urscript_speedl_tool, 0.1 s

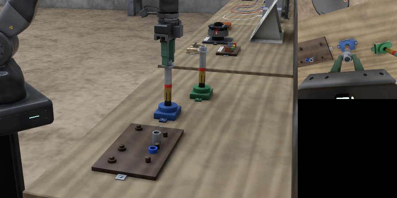R 58 347 1311, 0 100 0, 44 0 90, 34. Camera 538, 0 34 94, 100 1 0

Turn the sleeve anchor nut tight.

speedl(in_tool([0.000, 0.000, 0.000, 0.00, 0.01, -2.07]), a=5)
rq_move(176)
